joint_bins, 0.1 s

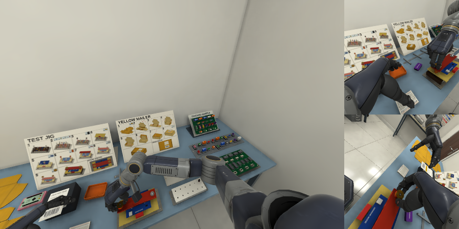R joints 12 57 -80 81 75 -62 -34, 408 109 103, 0 -1 -100, -8 100 -1, 18, tips 14 30 124, 25 64 126, 6 62 125, -10 41 57, -22 41 51. L joints 100 38 -77 95 89 -77 -27, 412 304 147, 0 -56 -83, -94 29 -19, 96, tips 15 12 123, 21 -106 124, 4 -106 125, -13 -107 122, -28 -104 102. Torso joints 651. Base. Camera 117 -29 714, 80 -30 -53, -35 -94 0

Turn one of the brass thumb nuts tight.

129 121 126 141 92 126 180 10 129 128 127 128 128 128 128 128 128 128 128 128 128 128 128 128 128 128 128 128 128 128 255 128 128 128 128 128 128 128 128 128 128 128 128 128 128 128 128 128 128 128
